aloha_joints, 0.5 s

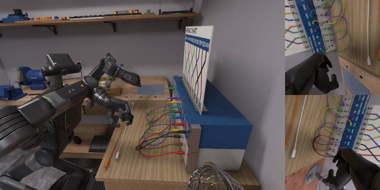R joints 151 43 -103 126 74 -92 18, 484 -216 159, 39 -73 -57, 79 58 -20, 13, tips 17 27 107, 17 66 108, 7 44 74, -10 41 66, -22 39 60. L joints 152 48 -105 126 73 -99 20, 474 267 160, 25 78 -57, -89 42 19, 12, tips 18 -27 107, 17 -66 108, 7 -44 74, -10 -40 66, -22 -39 60. Torso joints 137. Base. Camera 612 -694 513, -9 91 -41, 100 8 -4
[2.655, 0.832, -1.833, 2.203, 1.280, -1.720, 0.349, 0.13, 0.018, -0.027, 0.107, 0.017, -0.066, 0.108, 0.007, -0.044, 0.074, -0.010, -0.040, 0.066, -0.022, -0.039, 0.060, 2.637, 0.751, -1.800, 2.198, 1.293, -1.610, 0.307, 0.13, 0.017, 0.027, 0.107, 0.017, 0.066, 0.108, 0.007, 0.044, 0.074, -0.010, 0.041, 0.066, -0.022, 0.039, 0.060, 0.137, 0.000, 0.000, 0.000]

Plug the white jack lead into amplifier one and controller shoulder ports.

[2.620, 0.776, -1.963, 2.344, 1.211, -1.843, 0.779, 0.13, 0.018, -0.027, 0.107, 0.017, -0.066, 0.108, 0.007, -0.044, 0.074, -0.010, -0.040, 0.066, -0.021, -0.039, 0.060, 2.610, 0.568, -1.925, 2.289, 1.300, -1.833, 0.893, 0.14, 0.017, 0.027, 0.107, 0.017, 0.066, 0.108, 0.007, 0.044, 0.074, -0.010, 0.041, 0.065, -0.021, 0.039, 0.060, 0.136, 0.000, 0.000, 0.000]
